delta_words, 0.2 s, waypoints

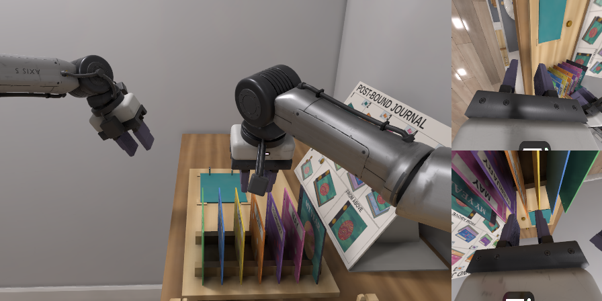R 61 286 572, -2 94 34, -100 0 -7, 30. L -175 292 739, 48 85 21, 88 -44 -19, 32. Base. Camera 452, 1 38 93, 100 -3 0

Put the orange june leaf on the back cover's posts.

R right 2 down 5 tipaway 0 close 13 L down 6 near 12 tipaway 1 ccw 3 tipright 9 close 12
